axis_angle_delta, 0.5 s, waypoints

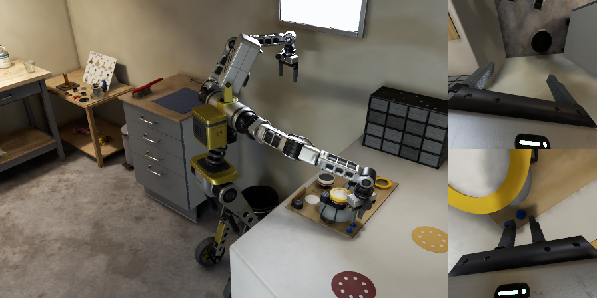R 202 -728 58, 1 11 -99, 100 -9 0, 28. L 444 47 372, 0 0 -100, 0 100 0, 110. Base. Camera -898 -1607 1160, 43 75 -50, 86 -51 -4

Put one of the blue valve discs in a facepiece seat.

right position: 0.0 -0.2 -0.1; rotation: -0.04 0.02 -1.00 52.2
left position: 0.0 0.0 0.0
